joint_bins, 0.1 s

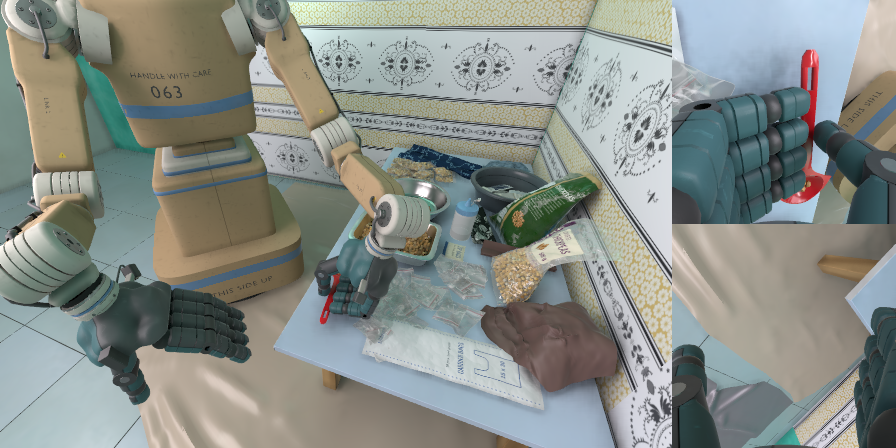R joints 55 12 74 32 -97 -73, 696 -109 86, 7 35 -94, 0 94 35, 156, tips 0 -96 181, 43 93 184, 14 93 184, -14 93 184, -43 93 184. L joints 58 20 55 -142 106 -121, 636 211 35, -27 -30 -92, -57 -72 40, 6, tips 0 43 181, 43 11 166, 14 11 166, -14 11 166, -43 11 166. Torso joints 103. Camera 1057 17 575, -74 32 -59, 40 92 -1

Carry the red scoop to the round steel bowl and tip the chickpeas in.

129 129 132 128 126 129 255 128 128 128 128 128 128 128 128 128 128 128 128 128 128 128 128 129 134 129 130 130 6 128 128 128 128 128 128 128 128 128 128 128 128 128 128 128 123
